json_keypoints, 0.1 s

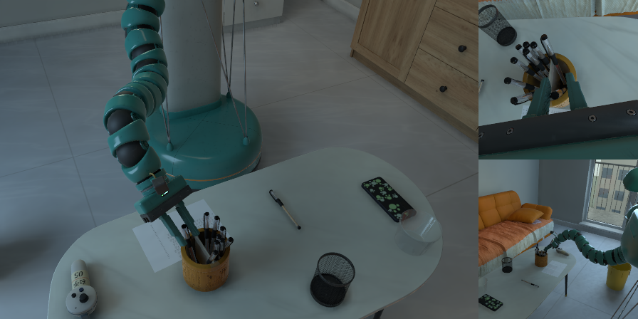R 794 -383 138, 67 27 -69, 32 -95 -6, 25. Camera 1279 -555 837, -63 37 -68, 47 88 5
{"arm": {"points": [714.0, -415.2, 221.7, 787.1, -362.0, 139.7, 801.4, -404.5, 137.1]}}

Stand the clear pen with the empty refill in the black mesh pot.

{"arm": {"points": [709.8, -415.3, 231.3, 782.9, -362.1, 149.3, 797.1, -404.6, 146.6]}}
